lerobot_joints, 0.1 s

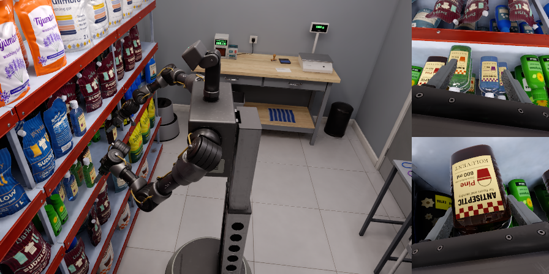R joints 77 60 -111 83 -14 -18 105, 660 -494 115, 71 0 -71, 0 100 0, 94. L joints 32 -9 -28 91 -71 -96 85, 570 -14 136, 56 -6 -83, 24 97 9, 83. Torso joints 882. Base. Camera 79 1101 1154, -1 -83 -56, -100 -1 4
{"right_j1.pos": 77.0, "right_j2.pos": 60.0, "right_j3.pos": -110.9, "right_j4.pos": 83.1, "right_j5.pos": -14.0, "right_j6.pos": -18.2, "right_j7.pos": 105.0, "right_grip.pos": 86, "left_j1.pos": 32.4, "left_j2.pos": -8.8, "left_j3.pos": -28.4, "left_j4.pos": 90.7, "left_j5.pos": -70.8, "left_j6.pos": -95.9, "left_j7.pos": 84.6, "left_grip.pos": 76, "t1.pos": 882.1, "forward.pos": 0.0, "left.pos": 0.0, "turn_left.pos": 0.0}

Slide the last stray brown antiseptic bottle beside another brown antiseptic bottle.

{"right_j1.pos": 77.3, "right_j2.pos": 60.2, "right_j3.pos": -110.8, "right_j4.pos": 83.7, "right_j5.pos": -14.6, "right_j6.pos": -18.6, "right_j7.pos": 105.1, "right_grip.pos": 79, "left_j1.pos": 32.4, "left_j2.pos": -8.8, "left_j3.pos": -28.4, "left_j4.pos": 90.7, "left_j5.pos": -70.8, "left_j6.pos": -95.9, "left_j7.pos": 84.6, "left_grip.pos": 76, "t1.pos": 882.1, "forward.pos": -0.1, "left.pos": 0.0, "turn_left.pos": 0.0}
